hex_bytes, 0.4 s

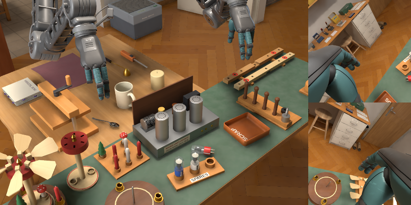R -174 601 885, 0 100 0, 28 0 -96, 96, tips 15 -10 124, 23 101 125, 6 103 125, -10 40 66. L 256 642 1135, 0 100 0, -27 0 96, 96, tips 15 12 123, 23 -106 124, 6 -106 125, -10 -40 67. Base. Camera 1770, -2 61 80, 100 4 0

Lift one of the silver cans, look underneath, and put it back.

B02676A3D7F67F94C321880284A81080C7EB8017FF7D97FF80080080067386EB17800800800000800800800800800800800800800800800800800800800
